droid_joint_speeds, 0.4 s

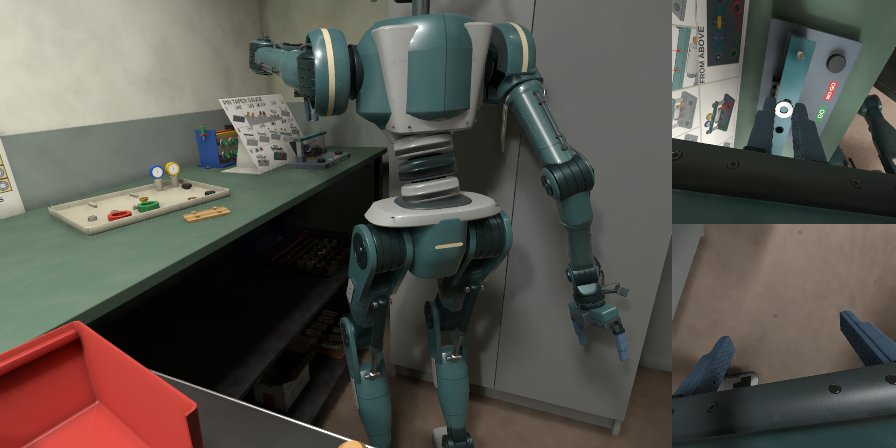R joints -42 7 26 56 10 -31 57, -155 -444 494, -27 -21 -94, -96 -5 29, 110. L joints 102 23 -99 59 102 -93 0, 592 178 1065, -1 0 -100, -57 -82 1, 18. Torso joints 424. Base. Camera -870 368 1181, 93 -16 -34, -19 -98 -5

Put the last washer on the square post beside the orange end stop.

[0.00, 0.00, 0.00, 0.00, 0.00, 0.00, 0.00, 0.00, -0.17, -0.46, 0.02, -0.71, -0.06, 0.04, -0.25, 0.89, 0.000, 0.000, 0.000, 0.000]
